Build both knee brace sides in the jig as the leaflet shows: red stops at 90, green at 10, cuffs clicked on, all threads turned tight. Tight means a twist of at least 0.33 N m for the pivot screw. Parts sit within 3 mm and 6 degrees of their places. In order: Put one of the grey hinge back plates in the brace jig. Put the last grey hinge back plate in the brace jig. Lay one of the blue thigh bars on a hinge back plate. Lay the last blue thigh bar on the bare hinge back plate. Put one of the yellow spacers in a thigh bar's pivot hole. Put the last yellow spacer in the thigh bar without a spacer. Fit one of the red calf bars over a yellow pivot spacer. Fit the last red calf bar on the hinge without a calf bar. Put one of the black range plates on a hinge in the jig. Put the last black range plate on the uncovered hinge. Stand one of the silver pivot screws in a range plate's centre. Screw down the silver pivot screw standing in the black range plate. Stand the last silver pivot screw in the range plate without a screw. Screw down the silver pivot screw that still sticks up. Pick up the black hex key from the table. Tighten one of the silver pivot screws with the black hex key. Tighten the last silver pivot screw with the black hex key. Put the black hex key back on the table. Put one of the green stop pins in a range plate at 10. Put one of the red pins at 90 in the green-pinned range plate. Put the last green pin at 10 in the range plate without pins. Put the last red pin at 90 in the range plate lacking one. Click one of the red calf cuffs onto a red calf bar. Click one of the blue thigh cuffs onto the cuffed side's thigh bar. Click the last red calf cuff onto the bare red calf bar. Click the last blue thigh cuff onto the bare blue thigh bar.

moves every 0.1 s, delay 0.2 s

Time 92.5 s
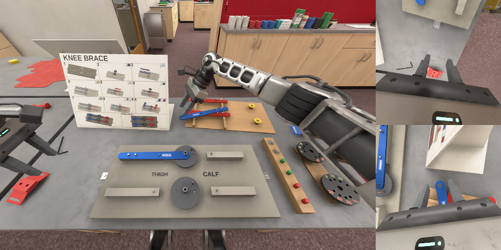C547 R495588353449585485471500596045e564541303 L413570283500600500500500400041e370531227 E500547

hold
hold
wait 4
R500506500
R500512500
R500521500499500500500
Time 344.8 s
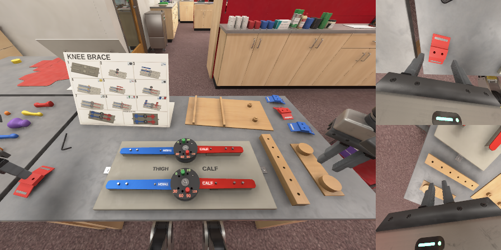C547 R587571282500600499435500576018e630527225 L375590285500600499598500481068e373536213 E500547

R500500500500500500500
hold
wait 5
L500505500
L500512500501500500500
L499521500
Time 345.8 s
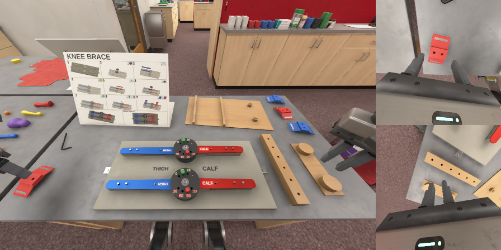C547 R588570282500600500436500577018e630527225 L375590285500600499598500481068e373536213 E500547

L499527500
L500523500
L500515500
L500507500
hold
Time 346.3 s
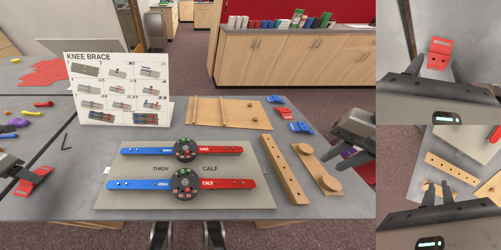C547 R588570282500600500436500577018e630527225 L374601285500600500598500481068e372535214 E500547

hold
L500500500500500500460
L500500500500500500460
L500500500500500500460
L500500500500500500490
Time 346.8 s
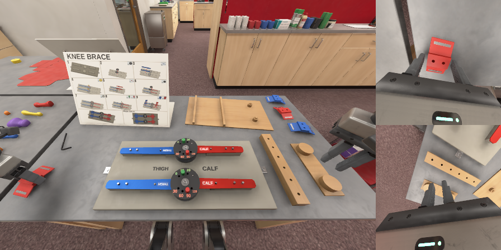C547 R588570282500600500436500577018e630527225 L374602285500600500598500481051e372535214 E500547

L500500500500500500490
L500500500500500500490
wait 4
L500498500
L500493500
L500483500
L501472500500501500500
L505461500500503500500e501505499
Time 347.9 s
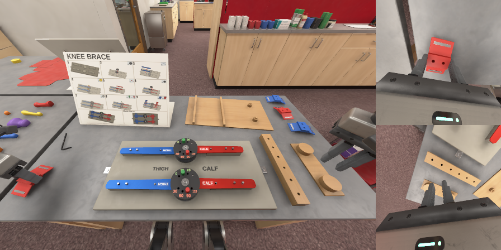C547 R588570282500600500436500577018e630527225 L374599285500600500598500481051e372535213 E500547

L512455502500506500500
L527466504499514500500
L544482505499522500500
L554494506500528500500
L559499506500531500500
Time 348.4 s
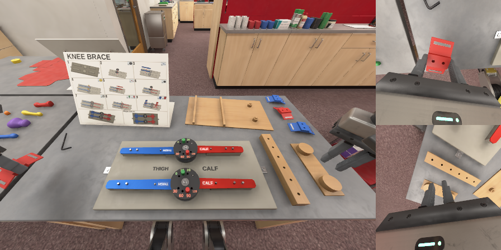C547 R588570282500600500436500577018e630527225 L386581286500600500592501461051e372534216 E500547

L561500506500531499500
L561500505499531499500
L561500504500532499500
L561500502500532499500
L562500501500532499500
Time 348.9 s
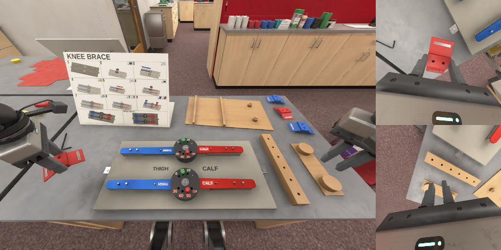C547 R588570282500600500436500577018e630527225 L418581289499600500555500416051e370528236 E500547

L562501501500532499500e520482565
L562501501500531499500e528481567
L561500500500531499500e536481565
L562500498500532499500
R500500500 L561500498500532499500
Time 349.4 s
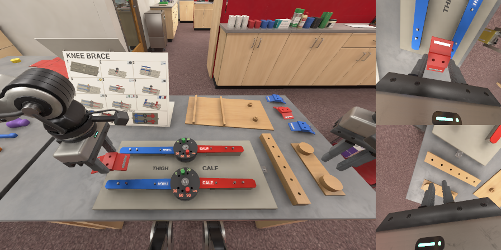C547 R588570282500600500436500577018e630527225 L452580289499600500498500400051e383518270 E500547

L562500497500531499500
L562500495500531499500
L562500495500532499500e565494536
L562500494500532499500
L562500493500532500500
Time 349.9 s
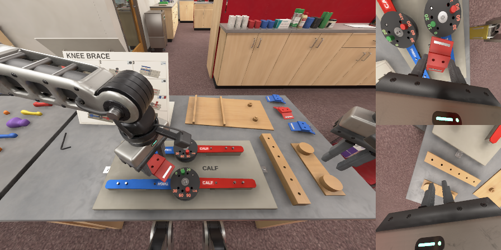C547 R588570282500600500436500577018e630527225 L485580287499600500442500419051e414513297 E500547

L562500492500532499500
L562500492500531499500
L561501491500531499500
L560502490500531499500
L556505491500529499500
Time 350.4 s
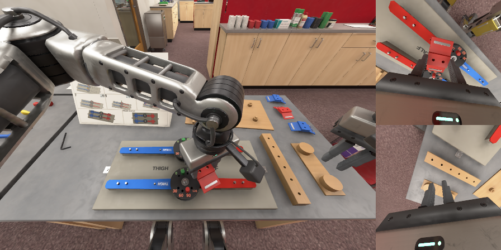C547 R588570282500600500436500577018e630527225 L517580282499600500406499466051e450515304 E500547

L542513493500521499500
L526521496500513499500
L513521499500507499500
L506516500
L502508500
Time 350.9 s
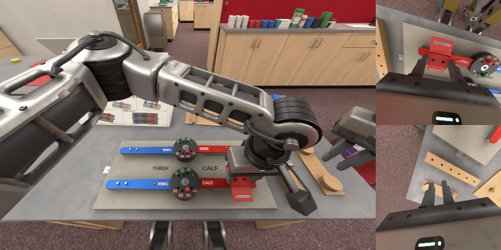C547 R588570282500600500436500577018e630527225 L537588278500600500400500500051e469522300 E500547

hold
L500502500
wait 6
L501502502500500500500
L501502504500500501500
L501503504
L500504503
